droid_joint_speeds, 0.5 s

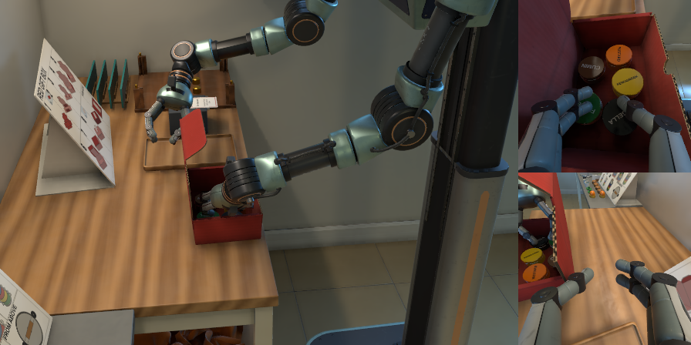R joints 21 16 54 74 -72 -15, 577 -206 134, 31 77 -56, 95 -28 14, 30, tips 0 -24 145, 12 23 146, -12 23 147. L joints 7 -9 65 38 -68 -16, 458 -3 46, 12 -70 -71, -99 -2 -15, 34, tips 0 26 145, 12 -25 147, -12 -25 147. Torso joints 915. Base. Camera 571 1205 834, -14 -86 -50, -99 16 0

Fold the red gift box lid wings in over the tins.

[-0.12, -0.01, 0.20, -0.06, -0.24, 0.11, 0.76, 0.000, 0.000, 0.000, 0.000, 0.000, 0.000, 0.000, 0.000, 0.000, 0.00, 0.00, 0.00, 0.00, 0.00, 0.00, 0.68, 0.000, 0.000, 0.000, 0.000, 0.000, 0.000, 0.000, 0.000, 0.000, 0.000, 0.000, 0.000, 0.000]
